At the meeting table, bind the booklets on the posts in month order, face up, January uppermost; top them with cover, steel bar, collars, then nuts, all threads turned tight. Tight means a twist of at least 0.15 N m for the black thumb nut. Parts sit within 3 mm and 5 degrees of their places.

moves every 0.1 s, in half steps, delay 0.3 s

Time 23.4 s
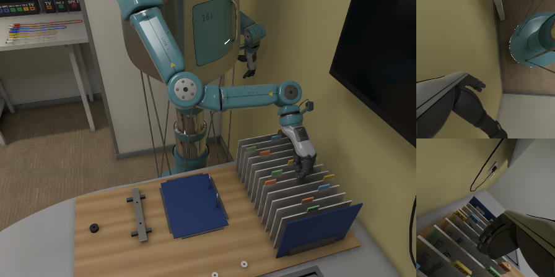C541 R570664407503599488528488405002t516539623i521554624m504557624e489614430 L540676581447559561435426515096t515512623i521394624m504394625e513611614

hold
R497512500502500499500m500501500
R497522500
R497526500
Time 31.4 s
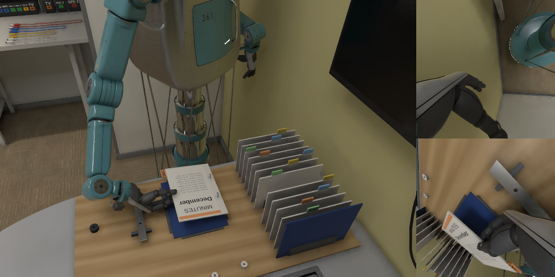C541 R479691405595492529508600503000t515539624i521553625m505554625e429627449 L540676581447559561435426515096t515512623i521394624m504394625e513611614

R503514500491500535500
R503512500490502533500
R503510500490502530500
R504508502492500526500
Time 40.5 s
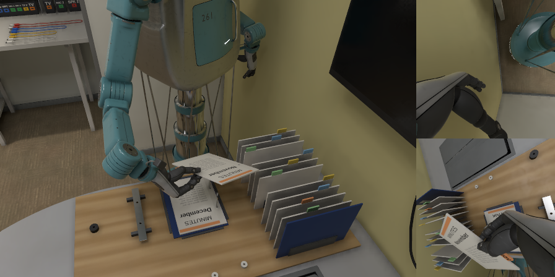C541 R495662399580512558508595470000t515539624i521553626m504554625e436629449 L540676581447559561435426515096t515512623i521394624m504394625e513611614

R457544520528524496500
R469534516519518498500
R480528513513514500500
R489522509507508499500
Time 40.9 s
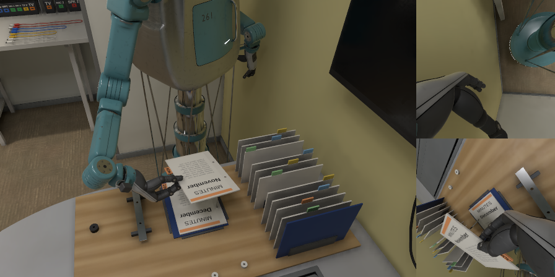C541 R483673403593493536509599496000t515539624i521553626m504554625e433630456 L540676581447559561435426515096t515512623i521394624m504394625e513611614

R495518504504504499500
R498512501
R500508500
R500504500
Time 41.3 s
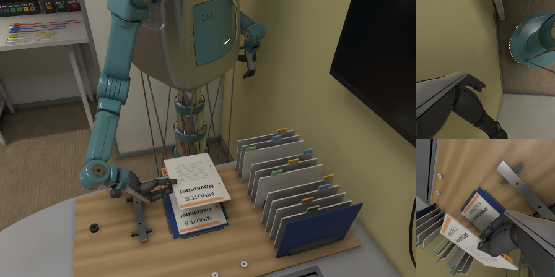C541 R479679405596490527510599503000t515539624i521553626m504554625e433630459 L540676581447559561435426515096t515512623i521394624m504394625e513611614

R500502500
hold
Rt501516494m501496499
hold
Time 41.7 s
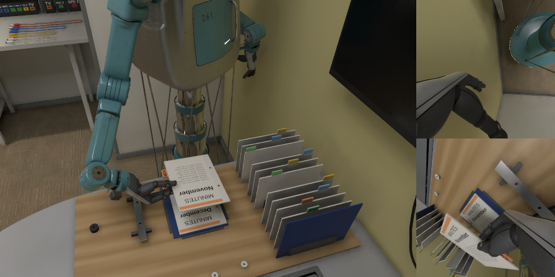C541 R479680405596490527510599504000t515539624i521553626m504554625e433630458 L540676581447559561435426515096t515512623i521394624m504394625e513611614

hold
hold
R497510502505500504500
R494520502508498507500
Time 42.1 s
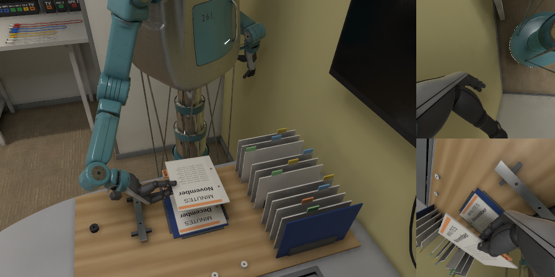C541 R479680405596490527510599504000t514539624i521553625m504555625e433630458 L540676581447559561435426515096t515512623i521394624m504394625e513611614

R497526500505498506500
R500524500
R500520500
R500516500
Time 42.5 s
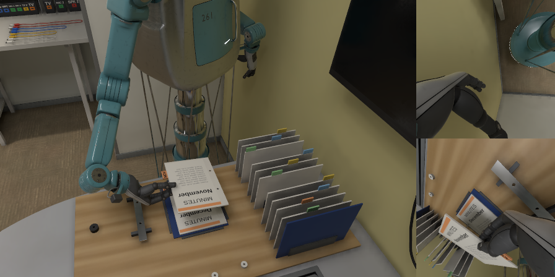C541 R478683405596492528507600507000t514539624i521553625m504555625e433630457 L540676581447559561435426515096t515512623i521394624m504394625e513611614

R500512500500504500500
R500508503502508499500
R500506503502510499500
R498506501500508500500
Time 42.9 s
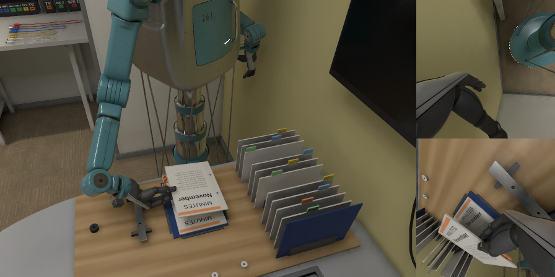C541 R478687405596492527506600507000t514539624i521553625m504555625e434630454 L540676581447559561435426515096t515512623i521394624m504394625e513611614

R500506500
R500506500
R502506499500496503500
R502506499498494504500
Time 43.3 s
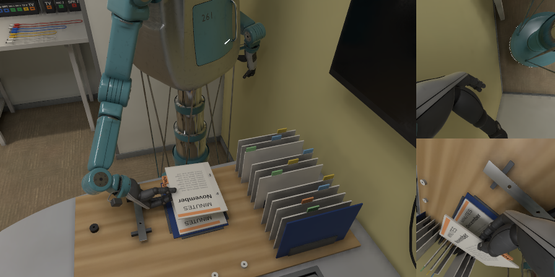C541 R478688405597492522507600507000t514539624i521553625m504555625e434630456 L540676581447559561435426515096t515512623i521394624m504394625e513611614

hold
hold
hold
R500506500499500511500
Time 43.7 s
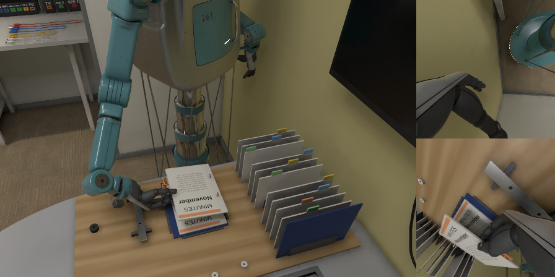C541 R479690405597494524505600507000t514539624i521553625m504555625e435630455 L540676581447559561435426515096t515512623i521394624m504394625e513611614

R500512500497500525500
R500516500494500532500t503516494
R503518500491502535500
R504518502491502537500
R504512502490500536500e487500523
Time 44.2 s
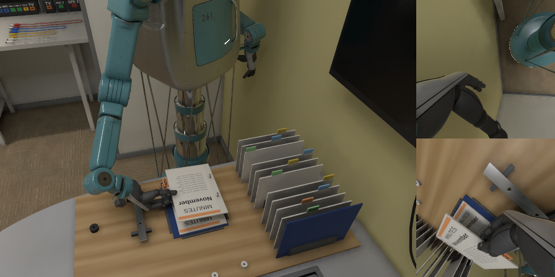C541 R478691405597500525499600506000t514539624i521553625m504555625e434630457 L540676581447559561435426515096t515512623i521394624m504394625e513611614

R504508502492500529500e483496513
R503504500493500521500t502512496i499492497m500496498e483496508
R503500500496500511500t501504499i500497499m500499499
Rt500499500i500501500m500501500
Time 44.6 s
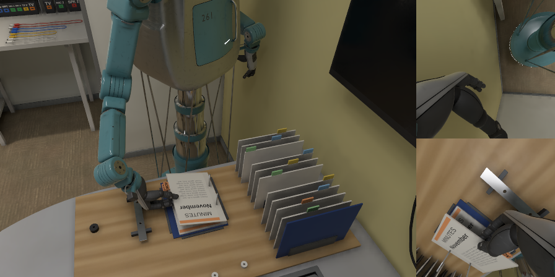C541 R479696405594526523473596500000t514540624i521553626m505555626e433631463 L540676581447559561435426515096t515512623i521394624m504394625e513611614

R500500500t500499500i500501500m500501500
Rt500498500i500501500m500502500
Rt500498500i500502500m500502500
Rt500495500i500506499m500504500
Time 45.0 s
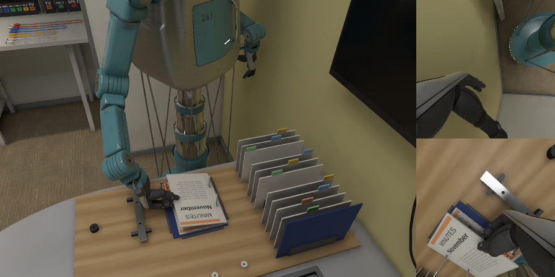C541 R479697405589539522461592496001t515539624i521554626m504556626e430630464 L540676581447559561435426515096t515512623i521394624m504394625e513611614

Rt501496500i500506499
hold
Ri500501500m500500499
Ri500499500
